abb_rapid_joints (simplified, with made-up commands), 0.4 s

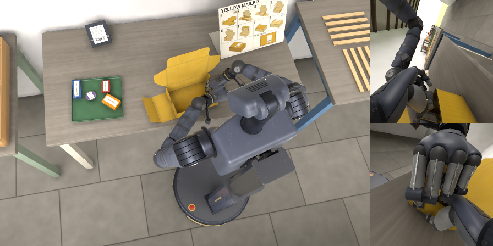R joints 21 41 -44 103 73 -64 -52, 408 -124 20, 0 3 -100, 7 100 3, 8, tips 16 39 121, 21 62 125, 4 62 125, -13 62 121, -27 62 109. L joints 13 15 -55 110 43 -44 -60, 361 -135 78, 45 -41 -79, 25 91 -33, 3, tips 15 -35 100, 18 -63 108, 6 -43 75, -10 -40 66, -22 -39 60. Torso joints 742. Base. Camera -159 426 1534, 29 -20 -94, -42 -90 6
T_ROB_R: MoveAbsJ [20.6,40.7,-43.6,103.1,73.1,-63.5,-52.2], v10, fine, tool0;
T_ROB_R: g_MoveTo 7.5;
T_ROB_R: Set_thumb [15.7,39.3,121.4];
T_ROB_R: Set_index [20.8,61.7,125.0];
T_ROB_R: Set_middle [4.1,61.9,124.6];
T_ROB_R: Set_ring [-12.6,62.1,121.4];
T_ROB_R: Set_little [-27.4,62.2,109.1];
T_ROB_L: MoveAbsJ [12.5,15.3,-54.8,109.8,43.1,-43.6,-60.2], v10, fine, tool0;
T_ROB_L: g_MoveTo 3.3;
T_ROB_L: Set_thumb [15.2,-34.7,99.9];
T_ROB_L: Set_index [18.1,-62.6,107.8];
T_ROB_L: Set_middle [6.4,-43.4,74.5];
T_ROB_L: Set_ring [-9.8,-40.0,66.2];
T_ROB_L: Set_little [-21.5,-39.5,59.9];
Set_torso [742.0];
Set_base [0.0,0.0,0.0];

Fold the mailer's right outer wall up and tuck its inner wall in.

T_ROB_R: MoveAbsJ [20.6,40.7,-43.5,103.3,72.9,-63.4,-52.0], v10, fine, tool0;
T_ROB_R: g_MoveTo 45.7;
T_ROB_R: Set_thumb [14.7,13.4,124.4];
T_ROB_R: Set_index [20.8,82.7,125.9];
T_ROB_R: Set_middle [4.1,78.0,125.6];
T_ROB_R: Set_ring [-12.6,80.2,121.4];
T_ROB_R: Set_little [-28.3,81.6,110.1];
T_ROB_L: MoveAbsJ [13.2,15.4,-54.4,112.3,42.9,-46.2,-57.9], v40, fine, tool0;
T_ROB_L: g_MoveTo 16.8;
T_ROB_L: Set_thumb [25.7,-21.3,105.9];
T_ROB_L: Set_index [18.0,-62.8,107.9];
T_ROB_L: Set_middle [6.4,-43.4,74.8];
T_ROB_L: Set_ring [-9.8,-40.1,66.4];
T_ROB_L: Set_little [-21.2,-39.4,59.2];
